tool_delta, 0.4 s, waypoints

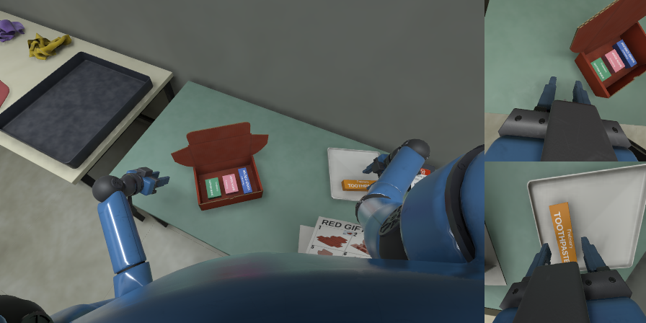R 508 847 386, -17 98 0, 3 0 100, 62. L -295 764 355, 30 80 52, 89 -4 -46, 35. Base. Head -12 61. Camera 927, 0 88 48, 100 0 0

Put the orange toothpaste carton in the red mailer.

R496499534500500500500 L501499500 B500500500
